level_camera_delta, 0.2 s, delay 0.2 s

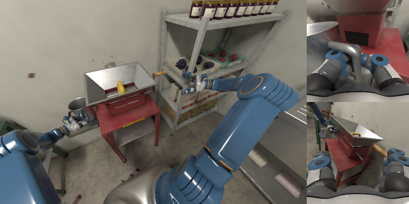R 194 376 526, -98 7 20, 17 -31 94, 115, tips 0 -72 116, 15 70 117, -15 70 117. L -451 570 405, 58 12 80, 81 0 -59, 0, tips 0 4 108, 17 -3 111, -17 -4 111. Camera 1361, 0 72 69, 100 0 0

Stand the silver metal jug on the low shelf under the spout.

R500500500 L493470496500500500500t500493495i499509496m501507496
